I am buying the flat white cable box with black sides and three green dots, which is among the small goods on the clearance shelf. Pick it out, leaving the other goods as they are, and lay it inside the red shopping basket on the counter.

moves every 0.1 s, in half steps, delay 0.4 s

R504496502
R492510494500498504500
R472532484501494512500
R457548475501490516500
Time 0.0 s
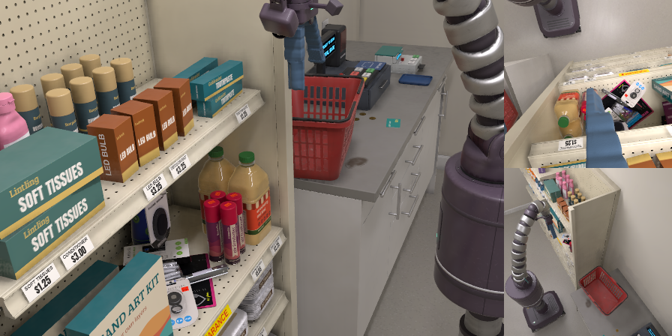C527 R521614567499600500456500410116e578541572

R448558470505488518500
R443564470506488521500
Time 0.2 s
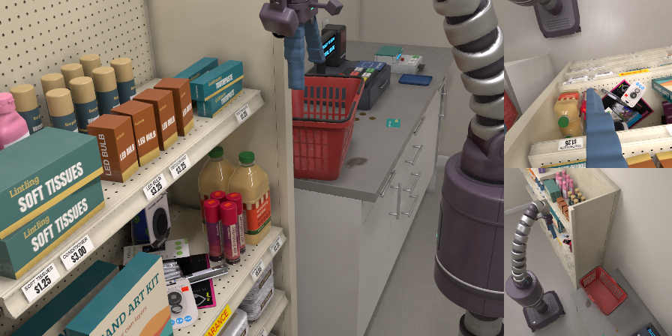C527 R521614567499600500456500410116e578541572

R441564471507486523500
R442564474508488524500
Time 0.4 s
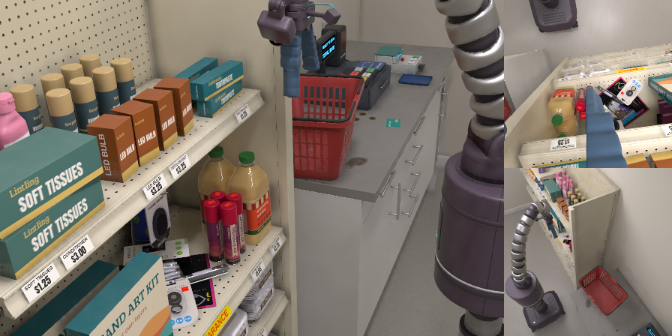C527 R517619565495600500459498409116e578542571

R438560472508490529500
R436560471507490530500
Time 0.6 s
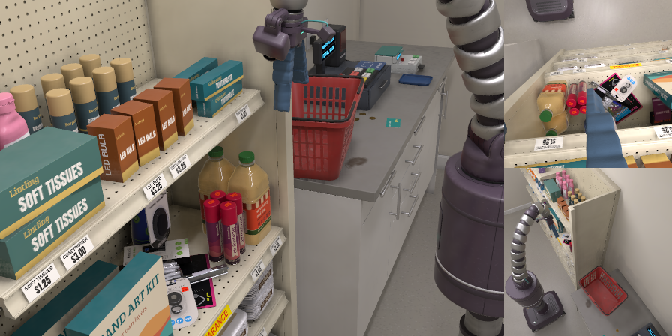C527 R510626562489599502464498407116e577544568

R433558472508490535500
R435556473509490536500
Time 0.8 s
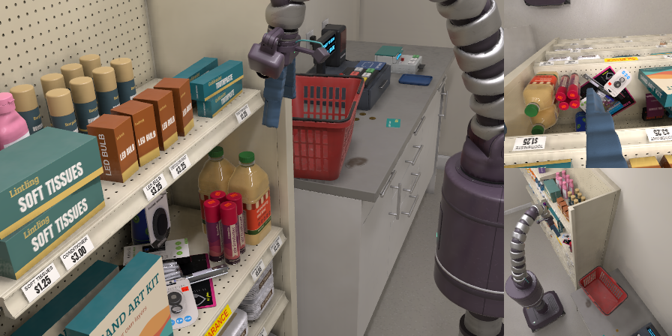C527 R504633559482598504469498405116e575547565

R438552472510490538500
R454536480507492530500
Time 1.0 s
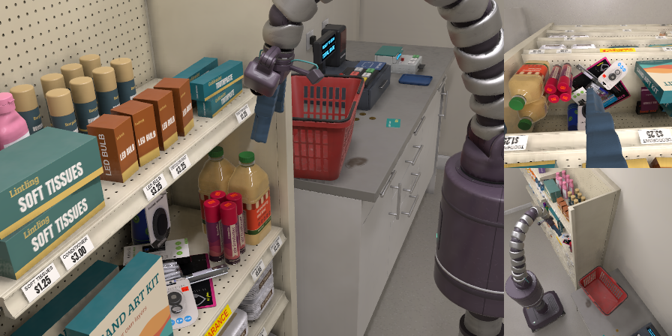C527 R496640555473596506472499404116e574550560

R482512491
hold
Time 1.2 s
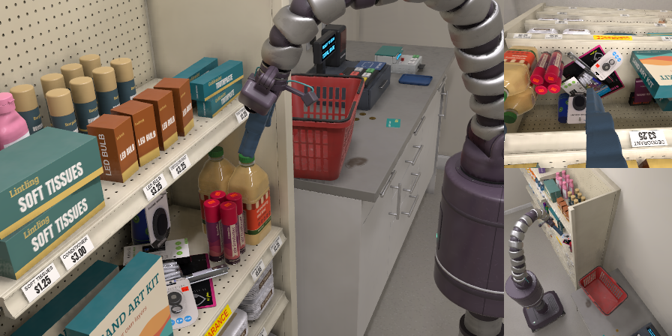C527 R489647552463592508476499403116e573554556

hold
hold
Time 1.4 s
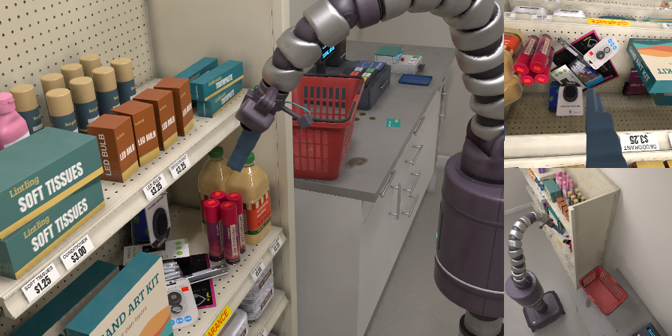C527 R482653549452587510480500402116e573559550

hold
hold
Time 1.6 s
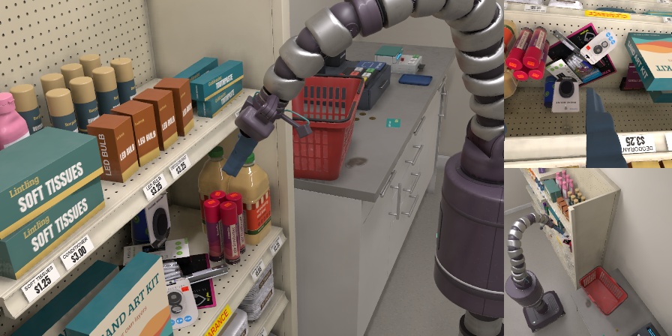C527 R480654549449585510480500402116e574561548

R505494503
hold
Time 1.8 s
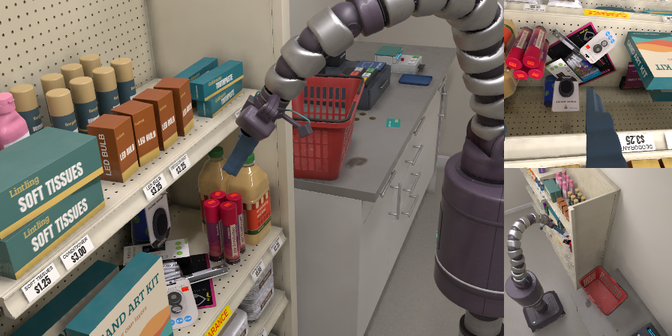C527 R481654549448585510480500402116e574561548

hold
hold
hold
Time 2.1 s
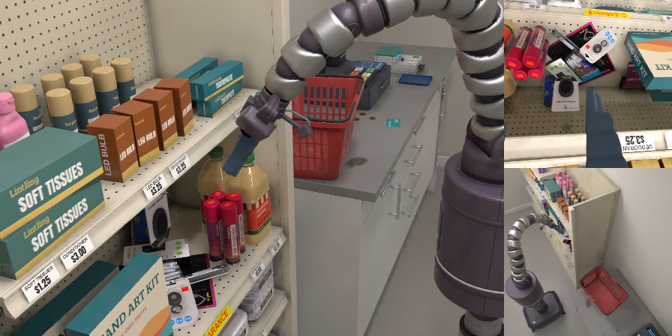C527 R481654549448585510480500402116e574561548

R504502502e498508499
R504512502e498518499
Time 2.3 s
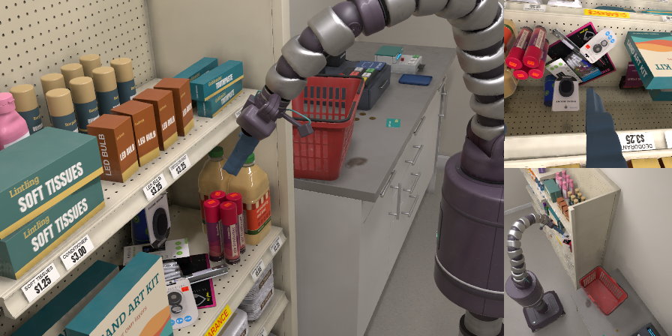C527 R481654549448585510480500402116e575560548

R502524501e498528499
R502532501e498536499
R504540502e498542499
R504548502e498546499
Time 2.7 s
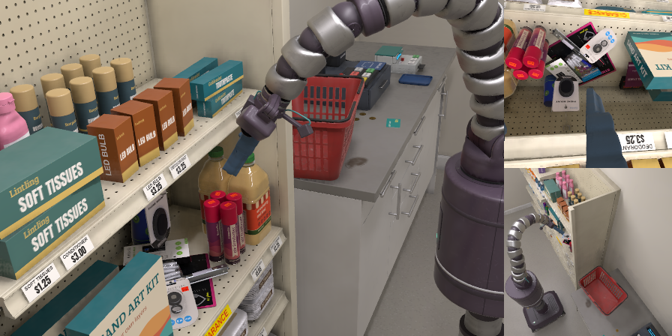C527 R481654549448585510480500402116e575561548

R504544500e498544499
R504538500e500542500
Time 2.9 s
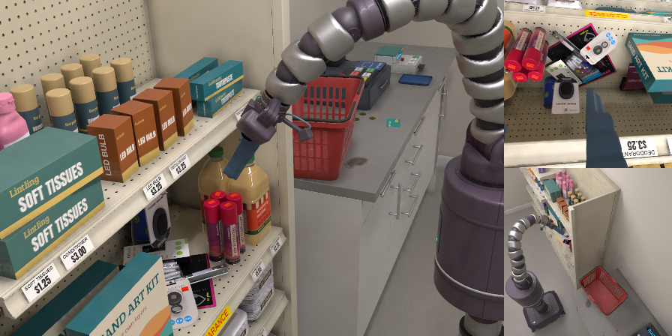C527 R481657549448585510480500402116e574564548

R504536502e500542500
R502536501e498542499
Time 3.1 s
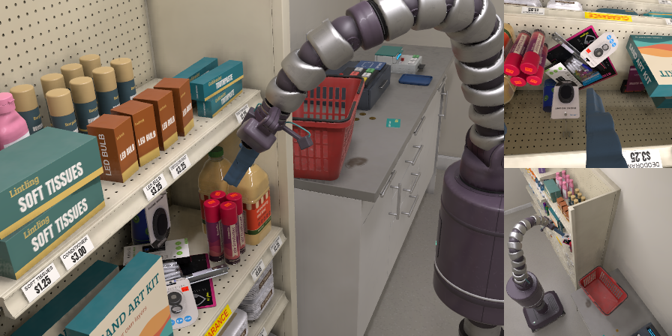C527 R481660549448585510480500402116e574569548

R502540501e498544499
R504536502e500542500
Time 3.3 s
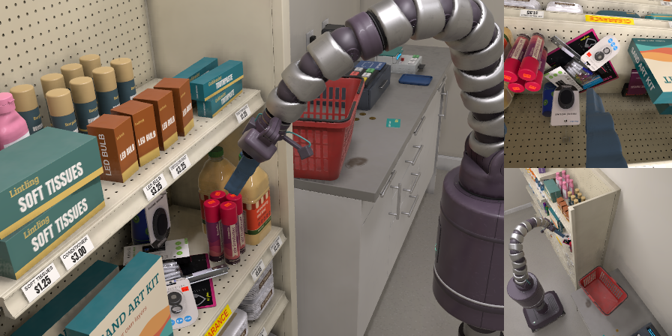C527 R481667549448585510480500402116e574573547

R504538502e500542500
R504536502e500540500
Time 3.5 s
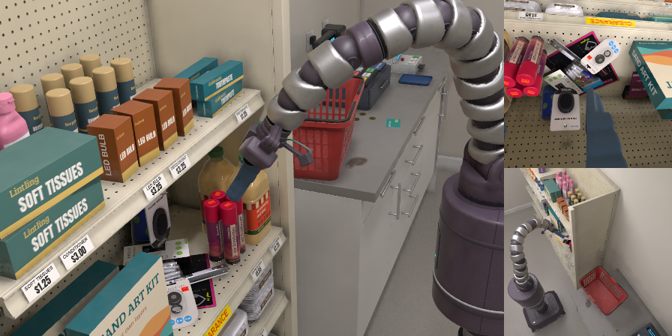C527 R481670549448585510480500402116e574578547

R502538501e498542499
R502538501e498542499
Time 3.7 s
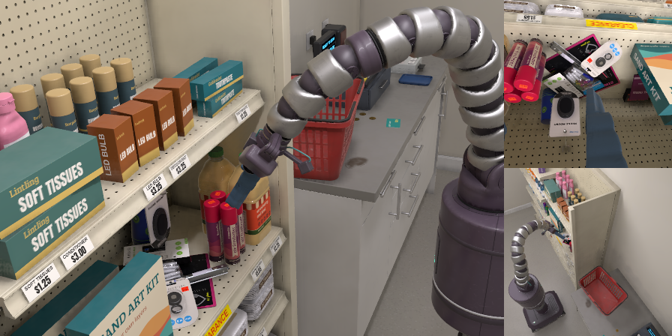C527 R481675549448585510480500402116e574582547

R504534502e500540500
R504534502e502540501
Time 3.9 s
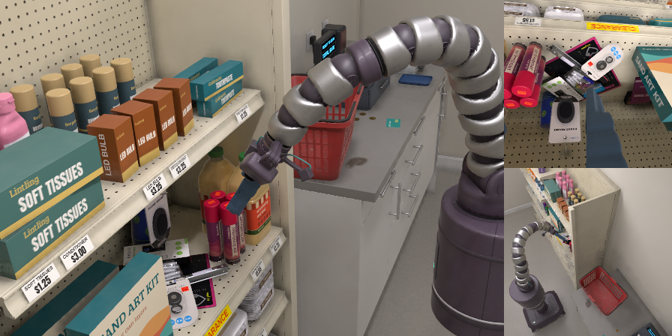C527 R481681549448585510480500402116e574587547

R504538502e499542502
R502540501e498542499
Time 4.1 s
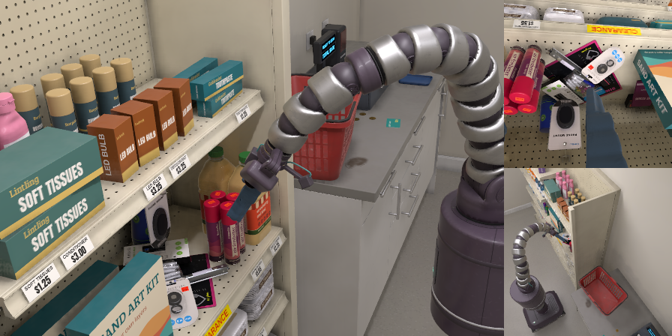C527 R481685549448585510480500402116e574591547

R503536499e500540500
R504536500e500540500
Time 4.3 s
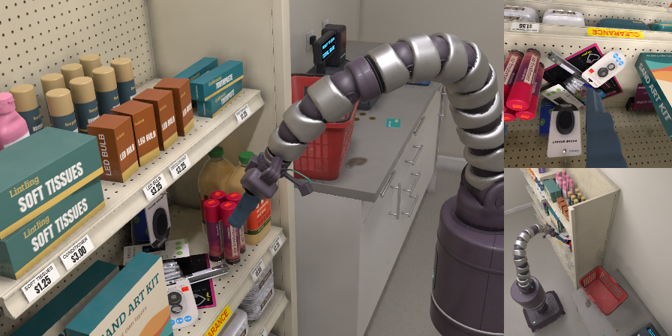C527 R481690549448585510480500402116e574596547

R504536502e500540500
R502532501e500538500
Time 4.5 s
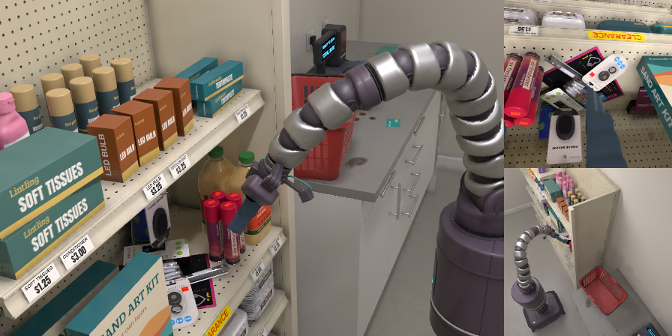C527 R481694549448585510480500402116e574600548

R502526501e502536501
R504516502e504528502
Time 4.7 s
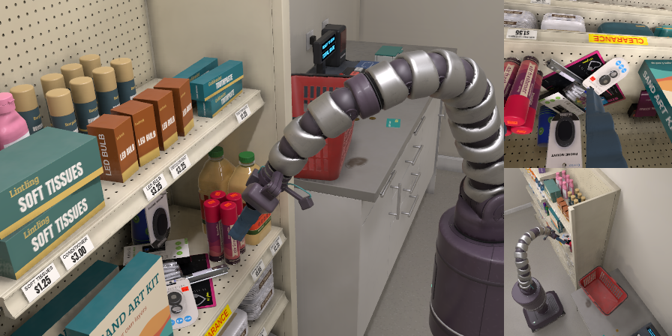C527 R481699549448585510480500402116e574605547

R504504502
hold
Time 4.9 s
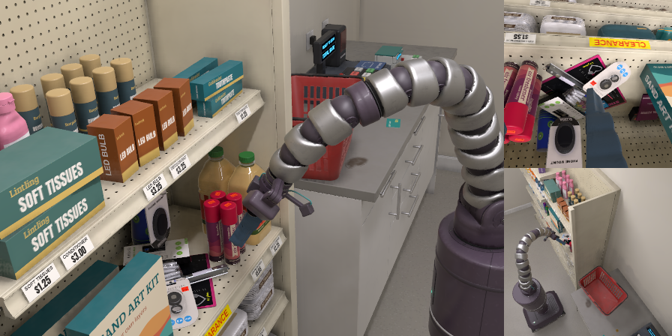C527 R481703549448585510480500402116e574609547

hold
hold
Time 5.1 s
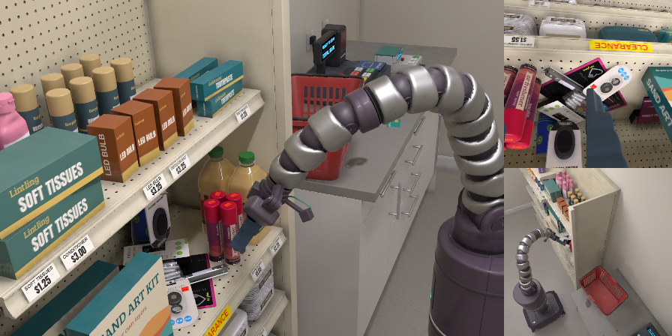C527 R481706549448585510480500402116e574613547

hold
R477504502499492502489
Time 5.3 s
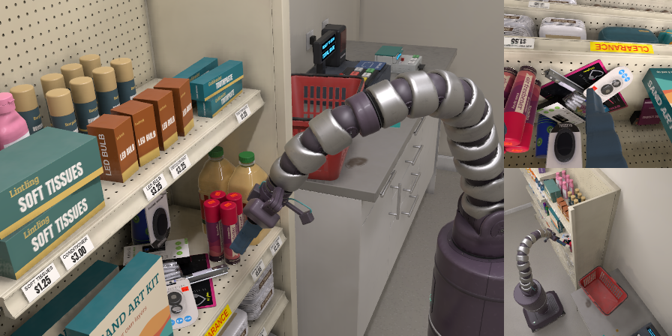C527 R481707549448585510480500402116e575614548

R451512505501484503500
R429520510500480504500
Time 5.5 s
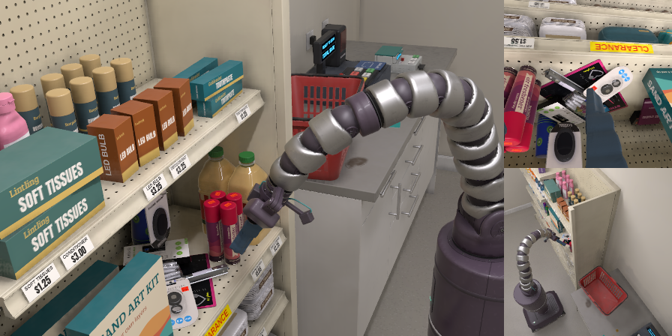C527 R481707549448585510480500402116e575614548

R421518513498478508500
R415522523499482511500
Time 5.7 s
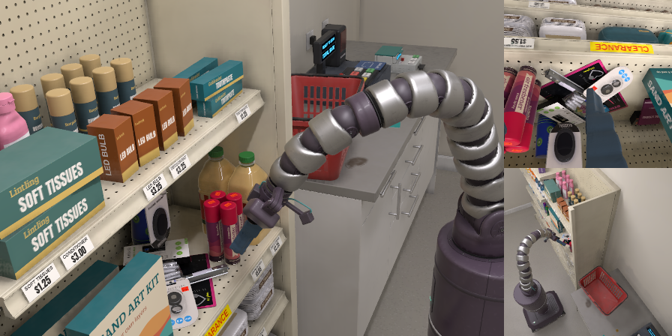C527 R481707549448585510480500402116e575614548

R416520530500486513500
R418522540504490515500
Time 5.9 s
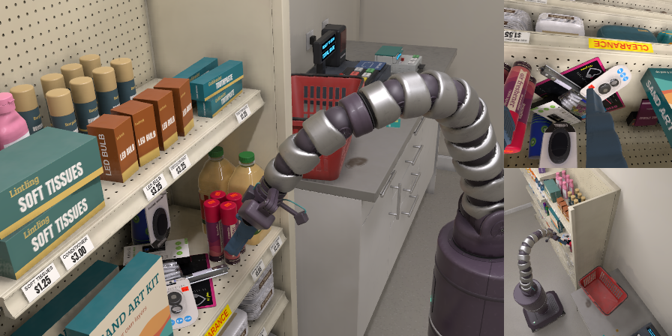C527 R476709549448585508486500401105e569616551

R425524550506494514500
R428518556509496513500
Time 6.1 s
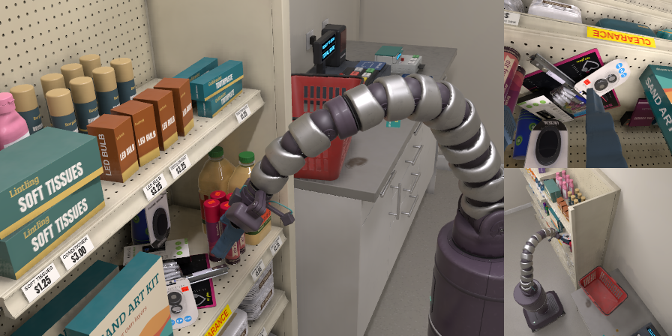C527 R467712551446584504494500400105e562619556

R432516558512498512500
R444514555511498510500
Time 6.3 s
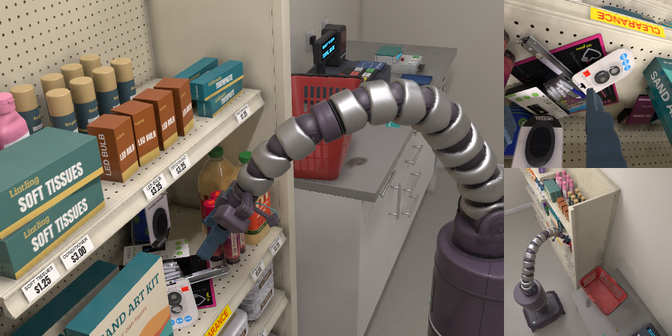C527 R457714554443582501499500400105e555624560

R454516549510496507500
R464512542509496504500
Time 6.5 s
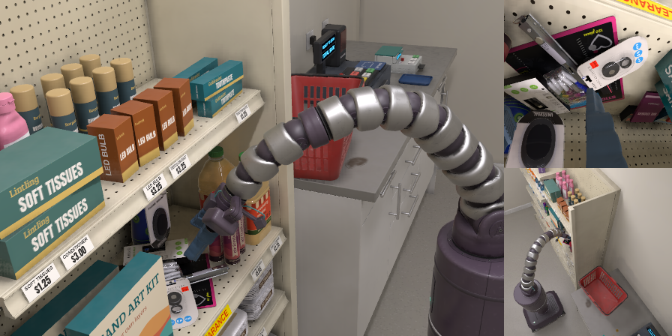C527 R449718559441580502501503400105e549629564

R474514534507496499500
R486506520504498500500
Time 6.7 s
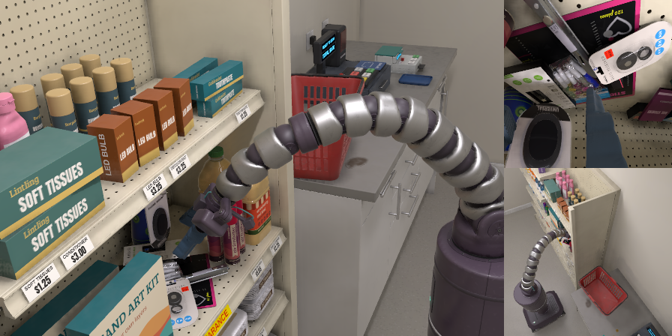C527 R441720566438579504502507400105e544634567

hold
hold
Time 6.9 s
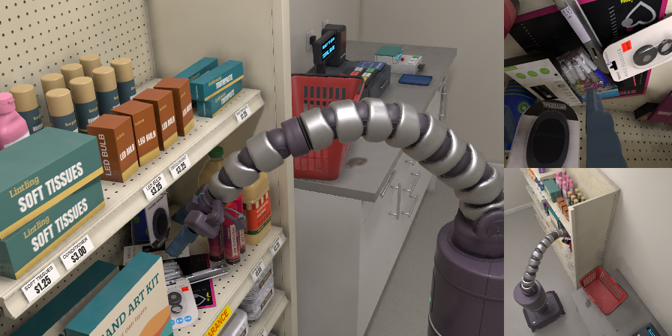C527 R436722571437578506503511401105e540637569

hold
hold
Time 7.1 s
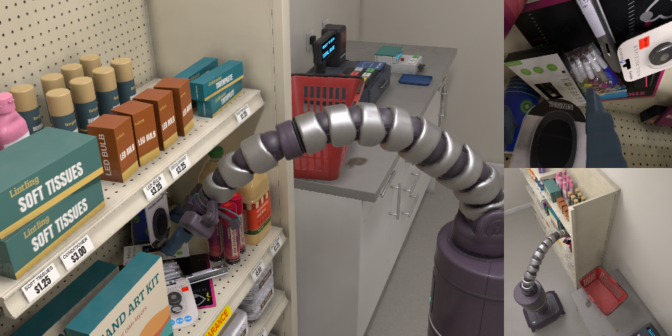C527 R433724575438578507505513401105e537641571

R495506511498502499500
R486518520497502496500
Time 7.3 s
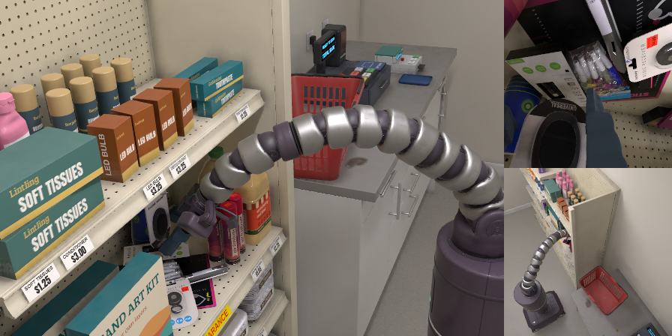C527 R432725575438578508505514401105e536641572

R483524521494502495500
R481522515491500496500
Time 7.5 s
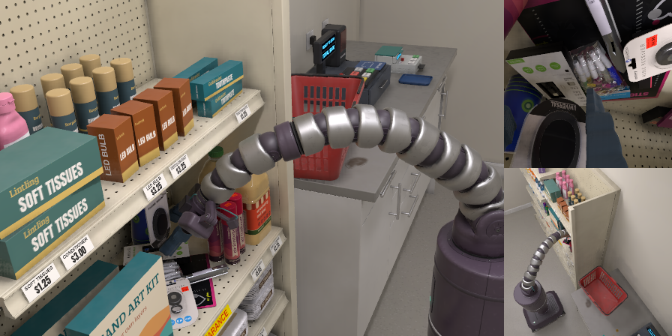C527 R432724575438578508505514401105e537641572

R486518511492500498500
R488510505491500500500
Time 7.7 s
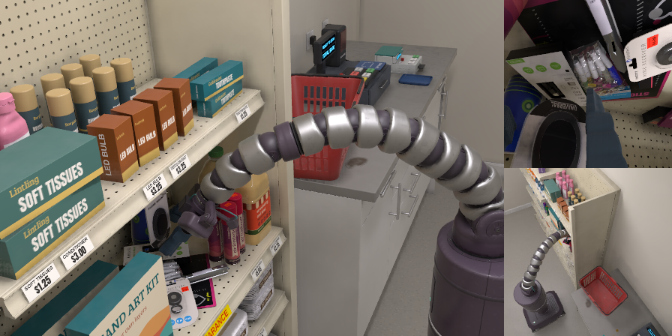C527 R432725576438578508504514401105e536642572

R491506500490502502500
R491506500488502501500
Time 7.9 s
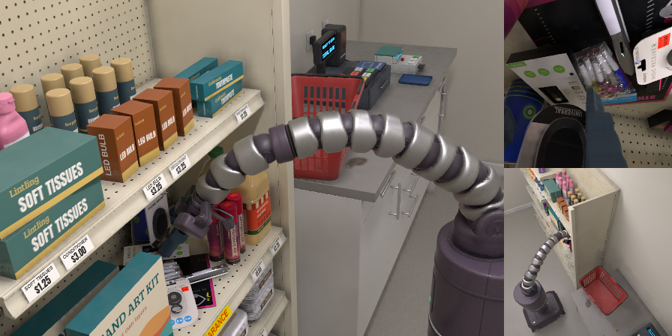C527 R430728578440580507504512401105e533646575

R492504498488500501500
R492500498490500502500
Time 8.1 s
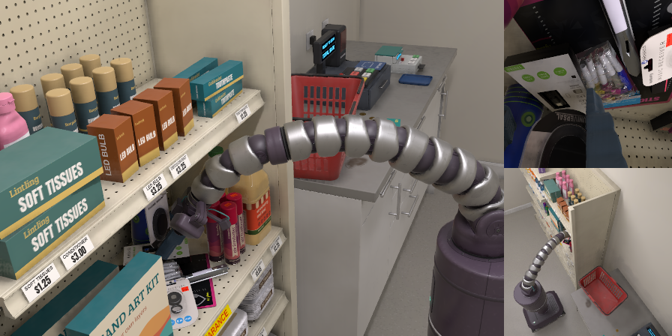C527 R428731580442581504504508400105e530649577

R494496495489500504500
R495496496488500503500
